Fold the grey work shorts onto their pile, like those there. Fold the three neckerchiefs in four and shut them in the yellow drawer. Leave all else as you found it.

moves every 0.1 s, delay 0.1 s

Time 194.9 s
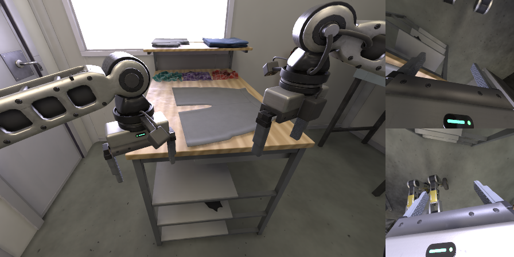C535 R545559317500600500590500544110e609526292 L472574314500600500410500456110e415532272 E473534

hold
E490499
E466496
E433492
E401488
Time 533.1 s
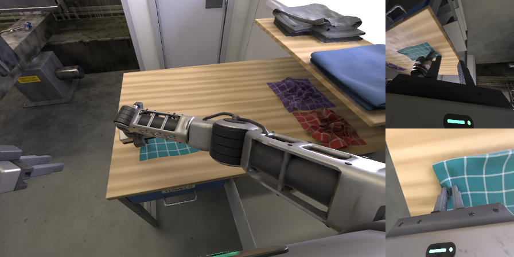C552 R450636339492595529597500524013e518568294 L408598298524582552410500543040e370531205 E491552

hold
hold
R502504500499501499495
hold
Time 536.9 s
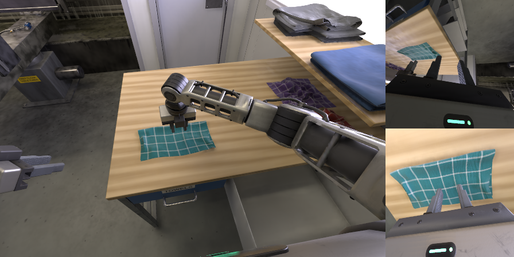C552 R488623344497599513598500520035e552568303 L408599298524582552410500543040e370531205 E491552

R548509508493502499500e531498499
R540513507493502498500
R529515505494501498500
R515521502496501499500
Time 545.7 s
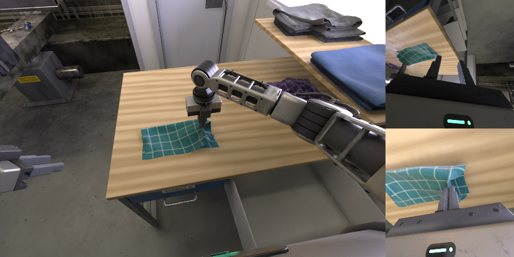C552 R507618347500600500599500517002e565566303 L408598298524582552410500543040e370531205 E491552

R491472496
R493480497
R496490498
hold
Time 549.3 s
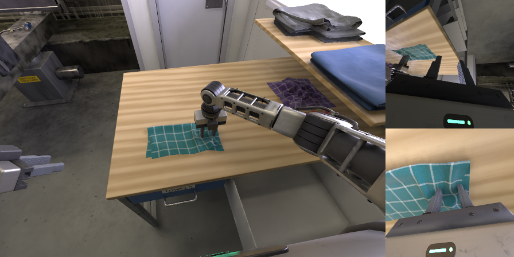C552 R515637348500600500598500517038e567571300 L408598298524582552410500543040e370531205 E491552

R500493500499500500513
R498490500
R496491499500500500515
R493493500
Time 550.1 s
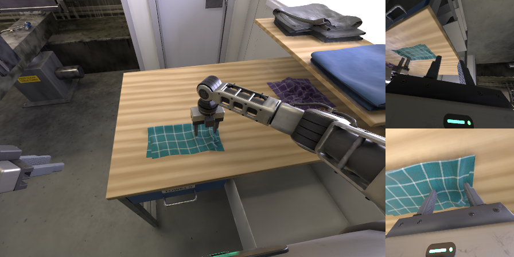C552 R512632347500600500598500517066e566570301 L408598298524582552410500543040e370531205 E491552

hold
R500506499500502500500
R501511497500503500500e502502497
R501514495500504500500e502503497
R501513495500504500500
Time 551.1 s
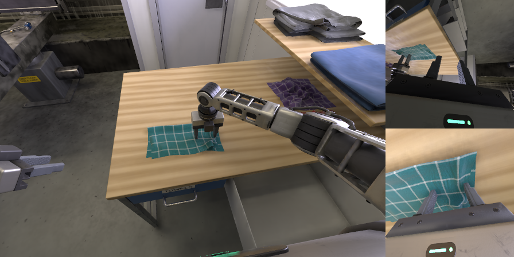C552 R512637346501600500599499512066e566571300 L408598298524582552410500543040e370531205 E491552

hold
hold
hold
R500505498499500500494
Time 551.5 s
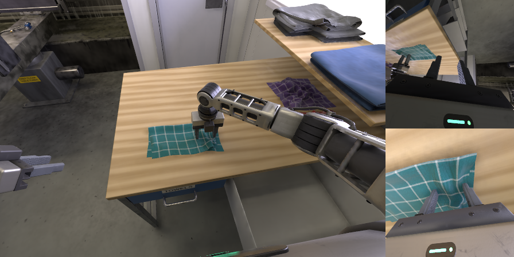C552 R512637346500600501599499512060e567571300 L408598298524582552410500543040e370531205 E491552

hold
hold
hold
R500505499500500501494
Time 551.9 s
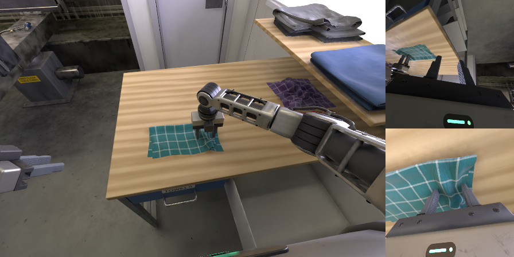C552 R512637346501600500599499511055e566571300 L408598298524582552410500543040e370531205 E491552

hold
hold
hold
R500505499499499501494
hold
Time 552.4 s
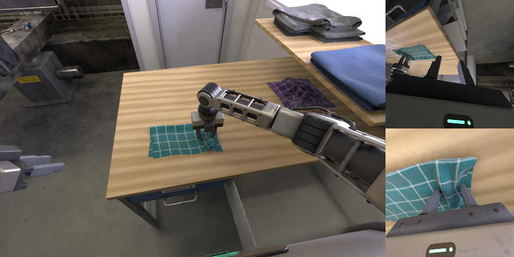C552 R512637346501600501599499511049e566571300 L408598298524582552410500543040e370531205 E491552

hold
hold
R499505499500500500494
hold
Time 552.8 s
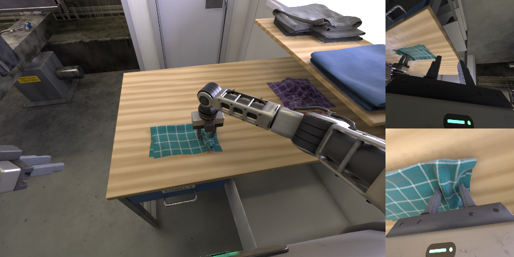C552 R512637346501600500599499512038e566571300 L408598298524582552410500543040e370531205 E491552

hold
hold
R500505499499500501495
hold
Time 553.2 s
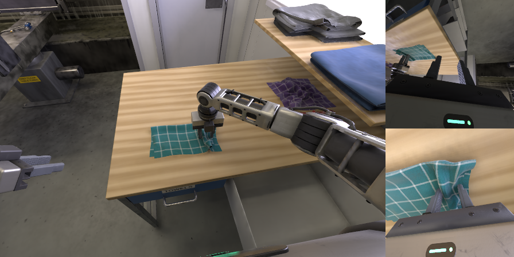C552 R512637346501600500599499512034e566571300 L408598298524582552410500543040e370531205 E491552

hold
hold
R500505499500500501493
hold
hold
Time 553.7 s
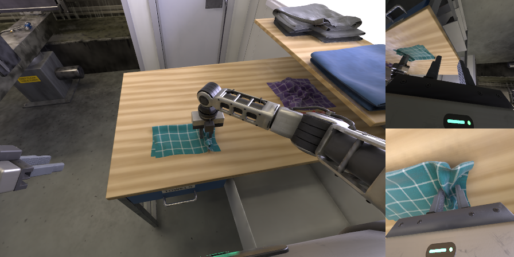C552 R512637346501600500599499512027e566571300 L408598298524582552410500543040e370531205 E491552

hold
R499505499500500500495
hold
hold
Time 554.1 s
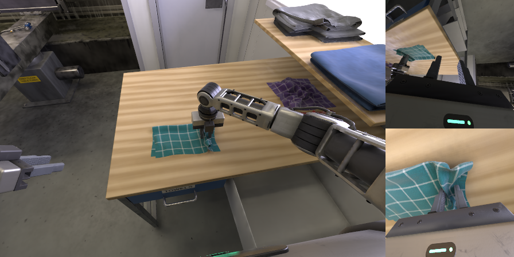C552 R512637346501600500599499511023e566571300 L408598298524582552410500543040e370531205 E491552

hold
R499505498499499501493
hold
R500505499500500501500
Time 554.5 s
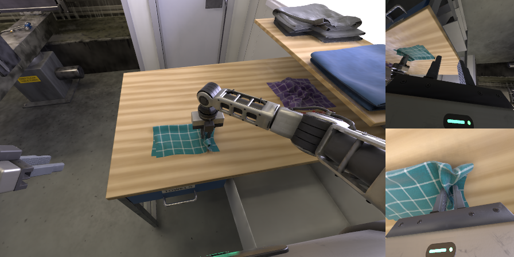C552 R512637346501600500599499512017e566571300 L408598298524582552410500543040e370531205 E491552

hold
R499505499500500501494
hold
R500505499
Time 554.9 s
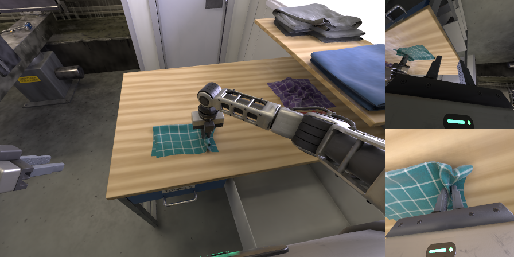C552 R512637346500600500599500512012e567571300 L408598298524582552410500543040e370531205 E491552

hold
R500505499499500500495
hold
R501505499500500500500
hold
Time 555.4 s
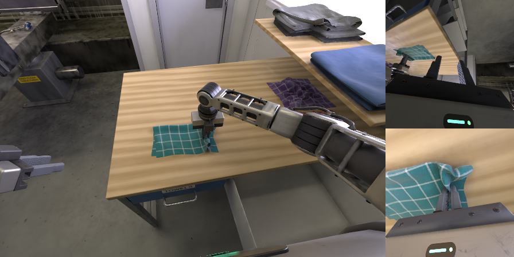C552 R512637346500600500599500512007e566571300 L408598298524582552410500543040e370531205 E491552

hold
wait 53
R501500499
R501496499
R501491500500500500495
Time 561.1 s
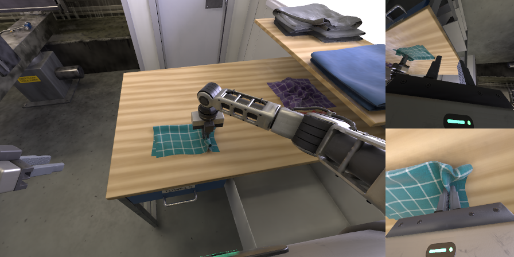C552 R512637345500600500599500512005e567571299 L408598298524582552410500543040e370531205 E491552

R500488500
R499488500
R500490500
R500494501
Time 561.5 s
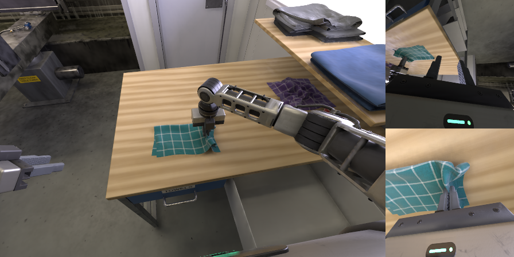C552 R512632345500600500599500512003e568570300 L408598298524582552410500543040e370531205 E491552

hold
R500500500
hold
R500499500
R499494500
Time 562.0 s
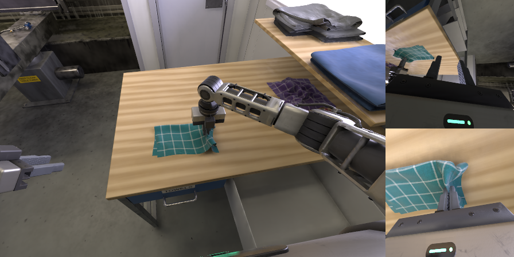C552 R512631345500600500599500512003e568570300 L408598298524582552410500543040e370531205 E491552

R498488500
R498485499
R498484499
R498484500
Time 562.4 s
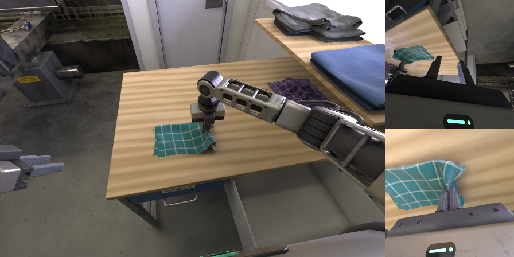C552 R511626345500600500599500512003e568568301 L408598298524582552410500543040e370531205 E491552

R498486500
R499491500
hold
hold
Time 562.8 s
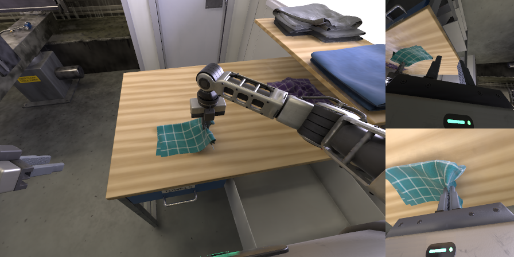C552 R511621345500600500599500512003e569567302 L408598298524582552410500543040e370531205 E491552

hold
hold
hold
hold
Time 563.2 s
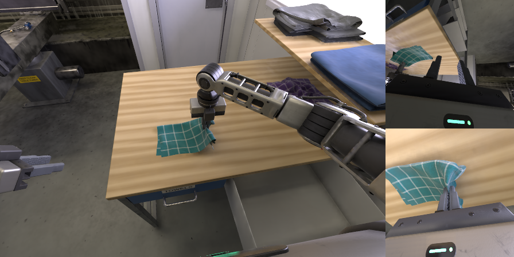C552 R511621345500600500599500512003e569567302 L408598298524582552410500543040e370531205 E491552

hold
hold
R498494499500499500500
R495488499500498500500
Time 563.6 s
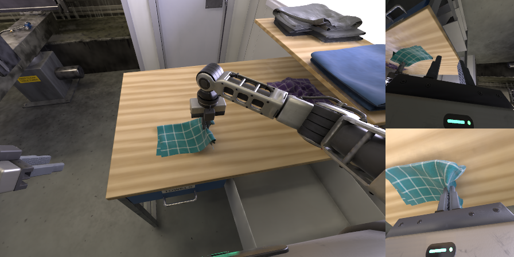C552 R511621345500600500599500512003e569567302 L408598298524582552410500543040e370531205 E491552

R493480498500497500500
R492475497500496500500
R492469496500495500500
R492467495499495500500
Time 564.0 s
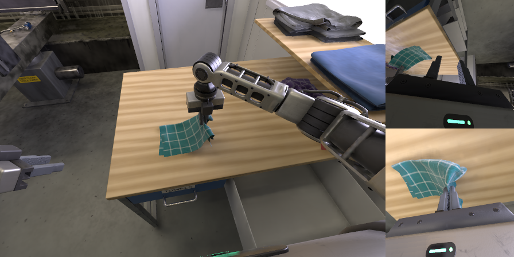C552 R508612344500600500599500517003e568564304 L408598298524582552410500543040e370531205 E491552

R494468495500495500500e498485508
R497470495500494500500e501484507
R500472494500491500500e505483506
R503473494501489500500e510479506
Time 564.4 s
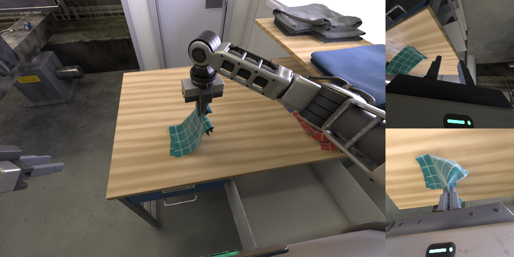C552 R505598342500600500597500525003e567559307 L408599298524582552410500543040e370531205 E491552

R506473493502487501500e515474506
R509473492502486501500e518476503
R512474491501485501500e519480500
R514476490501485501500e522480498
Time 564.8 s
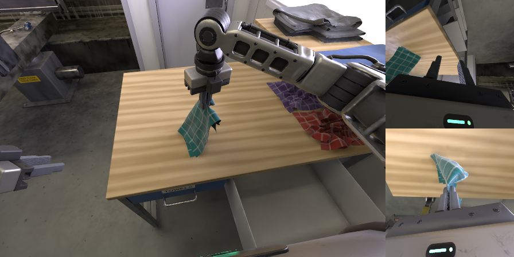C552 R508587338498600503590500544003e573549309 L408599298524582552410500543040e370531205 E491552

R515478489502486501500e523483496
R516481488502486501500e522488494
R516486488502486501500
R516491489501486501500
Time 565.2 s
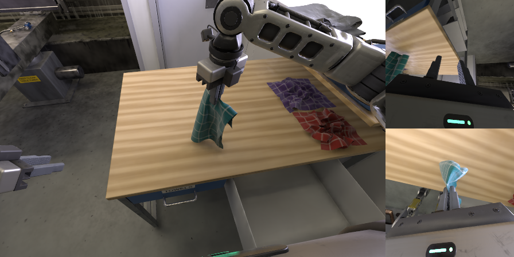C552 R515578334496600505578500562003e582542307 L408598298524582552410500543040e370531205 E491552

R516495489501485501500
R516498488500485501500
R516500487500486501500
R516501487500486501500
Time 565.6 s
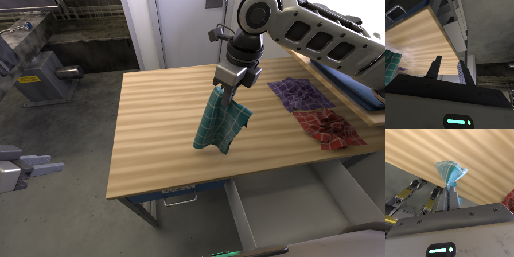C552 R523576328492600505561500579003e592541302 L408598298524582552410500543040e370531205 E491552

R516501487500486501500
R517500487500485500500
R518500486500485500500
R519500486500486501500
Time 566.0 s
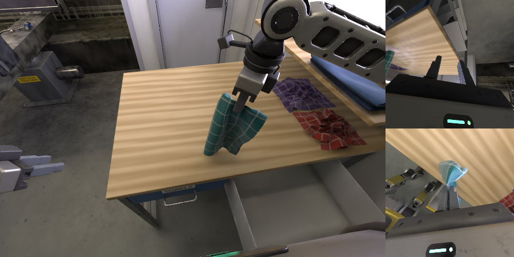C552 R529576323491599504545500589003e598541297 L408598298524582552410500543040e370531205 E491552

R519500485500486501500
R519500485500485500500
R519501485500485500500
R520501485500486501500
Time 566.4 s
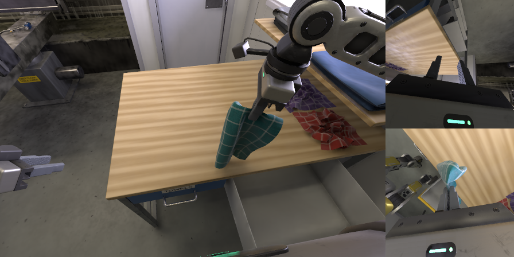C552 R537576316489599502525500597003e607540290 L408598298524582552410500543040e370531205 E491552

R521500484500486501500
R521501484500485500500
R522501483500485500500
R522501483500486501500
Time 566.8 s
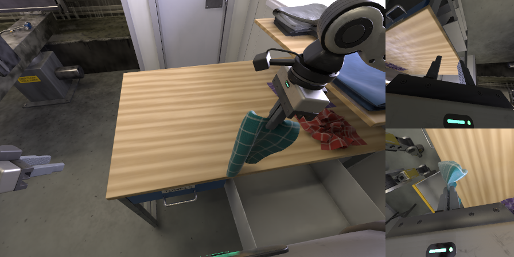C552 R546577310488599500503500600003e615538280 L408598298524582552410500543040e370531205 E491552

R523501483499486501500
R523501483500486501500
R521501484500487500500
R518501486500488500500
